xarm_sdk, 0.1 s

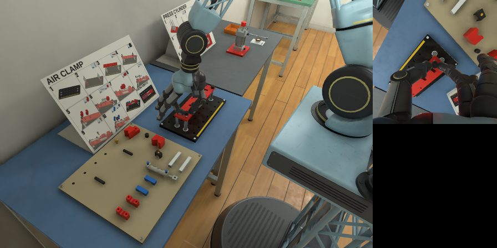R 515 112 966, 0 0 -100, 67 75 0, 11, tips 0 -19 176, 30 105 171, 0 15 178, -30 105 171. Camera 109 683 1547, 42 -60 -68, -79 -61 5
arm.set_servo_cartesian([514.5, 112.5, 966.1, 179.9, 0.0, 138.2])
arm.set_gripper_position(63)
arm.move_thumb(0.0, -19.1, 175.9)
arm.move_index(30.3, 104.7, 170.8)
arm.move_middle(0.0, 15.5, 177.8)
arm.move_ring(-30.3, 105.1, 171.2)

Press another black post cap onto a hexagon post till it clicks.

arm.set_servo_cartesian([514.3, 112.4, 965.5, 181.6, 0.0, 138.4])
arm.set_gripper_position(0)
arm.move_thumb(0.0, -15.8, 174.5)
arm.move_index(30.3, 104.8, 170.7)
arm.move_middle(0.0, 10.3, 176.2)
arm.move_ring(-30.3, 105.8, 170.7)
